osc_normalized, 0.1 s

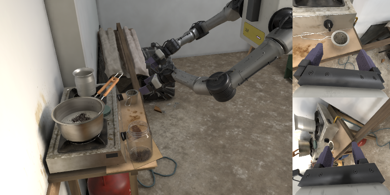R 576 -254 149, 83 12 -54, -34 -67 -66, 56. L 633 -72 108, 79 -33 -52, -39 -92 0, 94. Base. Camera 781 1258 823, -10 -86 -51, -99 14 -5

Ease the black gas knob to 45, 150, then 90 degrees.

[0.000, 0.000, 0.000, 0.000, 0.000, 0.000, -0.19, 0.049, -0.012, -0.085, -0.013, -0.049, 0.014, -1.00, 0.000, 0.000, 0.000]
